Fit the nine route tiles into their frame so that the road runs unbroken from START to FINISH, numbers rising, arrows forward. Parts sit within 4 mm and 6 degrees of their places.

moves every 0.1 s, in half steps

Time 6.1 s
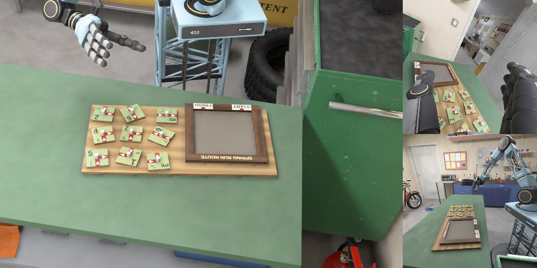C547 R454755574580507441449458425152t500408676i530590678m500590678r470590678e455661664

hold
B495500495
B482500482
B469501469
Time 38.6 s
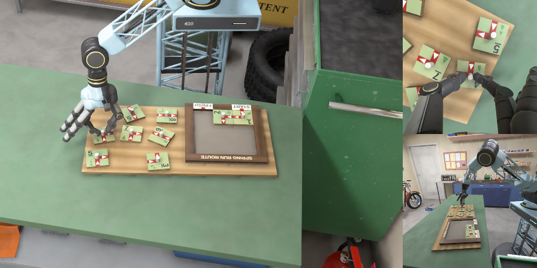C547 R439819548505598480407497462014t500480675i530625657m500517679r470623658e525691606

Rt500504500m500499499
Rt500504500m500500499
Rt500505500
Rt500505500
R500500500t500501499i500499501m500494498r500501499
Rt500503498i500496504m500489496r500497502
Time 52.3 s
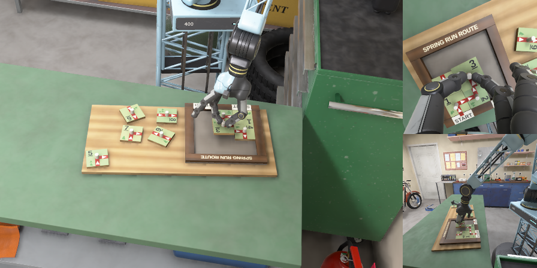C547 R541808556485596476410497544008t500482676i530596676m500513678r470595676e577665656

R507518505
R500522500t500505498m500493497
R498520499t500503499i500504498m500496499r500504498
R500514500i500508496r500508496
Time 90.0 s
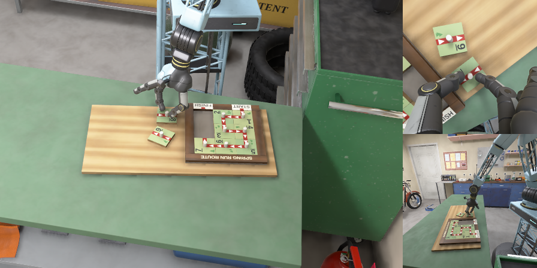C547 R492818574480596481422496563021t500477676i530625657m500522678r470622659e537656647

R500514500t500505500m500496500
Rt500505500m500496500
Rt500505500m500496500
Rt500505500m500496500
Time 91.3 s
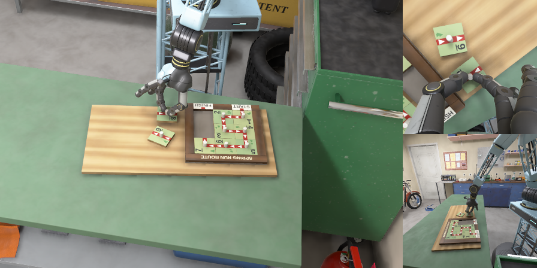C547 R492816574481596481422497563008t500484676i530613666m500516678r470606672e537655647

R508460497503490499500i500492505
R514460493502478501500i500492505r500503498
R527464487502462501500i500492505
R536476482502448501500i500492505
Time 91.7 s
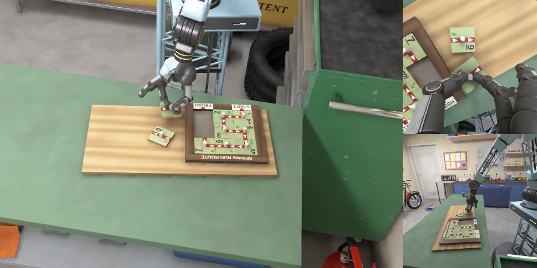C547 R496808572484597479411496546008t500484676i530604672m500516678r470606671e535651654

R540486478504440502500
R544496477504434502500
R547498476504432502500
R547498476502432501500e446498495
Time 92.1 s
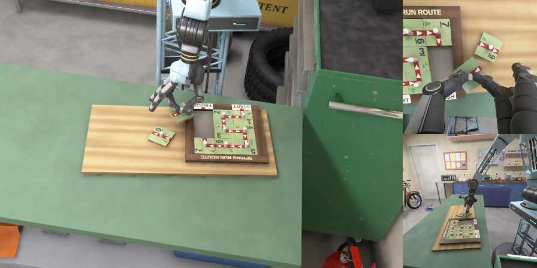C547 R504807568492597477400493506008t500484676i530599675m500516678r470606672e527650655

R547500476502434501500e449502492
R547500476502432501500
R547500476502432501500
R545498475502434501500
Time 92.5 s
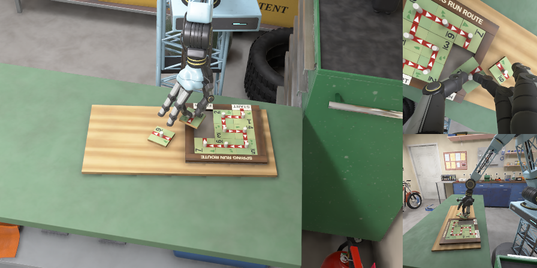C547 R515807562503597478412492454008t500484676i530599675m500516678r470606672e518651653

R544500477501436503500
R542500478501442503500
R532504485502454501500
R520506489500470500500
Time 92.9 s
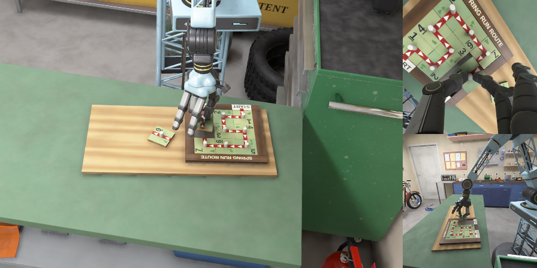C547 R523808558509598481435492424008t500484676i530599675m500516678r470606672e513653649

R509510495500484500500
R505516498
R503520499
R500520500
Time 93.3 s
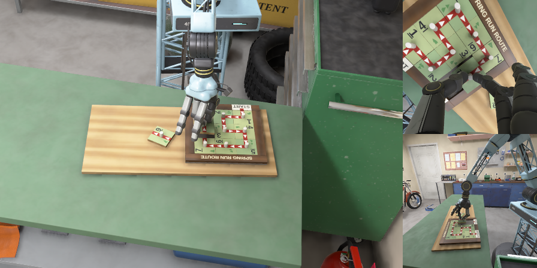C547 R524811557510598482439492421008t500484676i530599675m500516678r470606672e512654646

R499512502
R500506500498500499500
hold
hold
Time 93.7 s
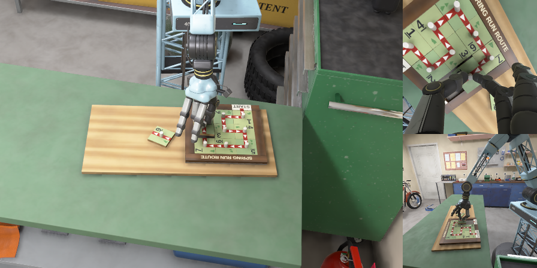C547 R524812557510598481439491421008t500484676i530599675m500516678r470606672e512655645

R499500502
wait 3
R500502500502502501500
R500506500504502502500
R502508501
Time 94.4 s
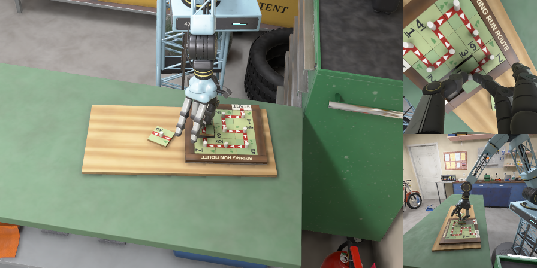C547 R524813557510598482438492422008t500484676i530599675m500516678r470606672e512655644

R502508501503500503500
R500508500
R503510499
R503508499
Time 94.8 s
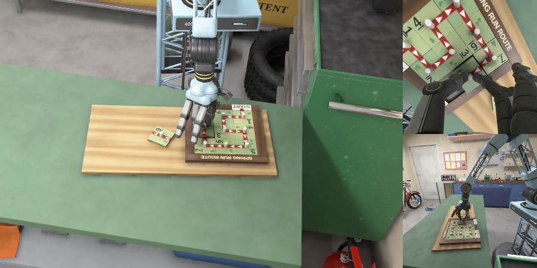C547 R524815557508598483438492422008t500484676i530599675m500516678r470606672e514656643

R506504500499500497500
R504506502499500491500
R496510500502500486500
R492510499501500487500
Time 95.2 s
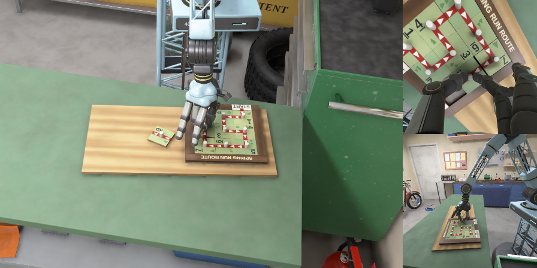C547 R525816558513598484438495422008t500484675i530599675m500516678r470606672e509657641

R495508496499500491500
R499506497
R497506497
R499506497501500498500
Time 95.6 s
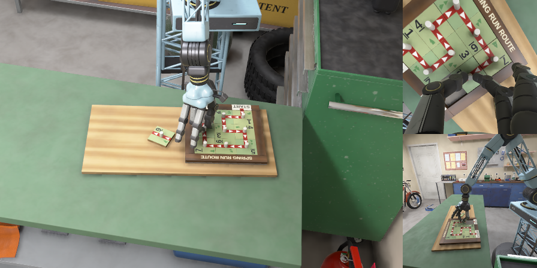C547 R524817557517597483438498422008t500484675i530599675m500516678r470606672e505659640

hold
hold
R500502500t500504499m500495499r500502499
R500500500t500501500m500498500r500501500
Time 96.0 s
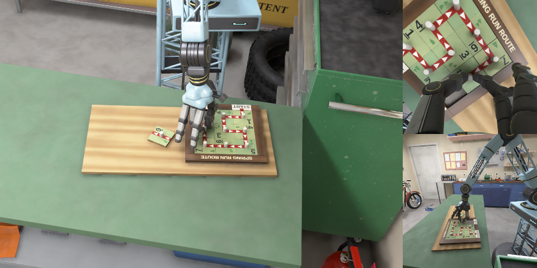C547 R524817557518597484438498422008t500484675i530599675m500516678r470606671e504659640

R500498500t500499500m500501500
R500494500
R500484500m500501499
R494476498500502500500t500499500
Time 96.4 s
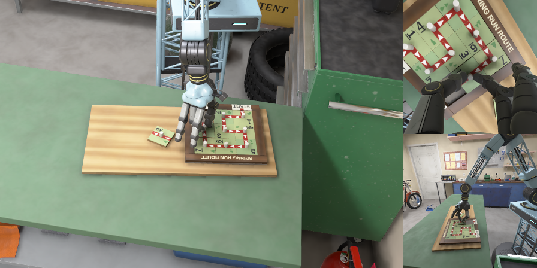C547 R524816557518597484438498422011t500483676i530599675m500517678r470605672e505658641

R478474495500506500500t500497500m500503500
R456480491500512500500t500491500i500508495m500507500r500507496
R422488485498520499500t500491500i500514491r500507495
R392494479498526499500i500519487r500514490
